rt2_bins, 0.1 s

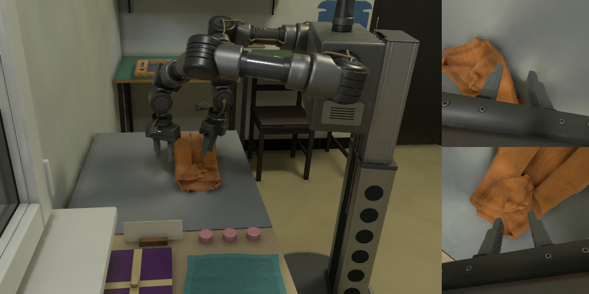R 461 21 114, 22 3 -97, -37 -92 -11, 40. L 600 93 115, -3 -4 -100, 95 -32 -1, 40. Base. Camera 300 1353 770, 8 -90 -43, -99 -10 3

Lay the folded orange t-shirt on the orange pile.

0 125 131 128 126 128 135 163 125 129 128 127 127 115 156 128 128 128
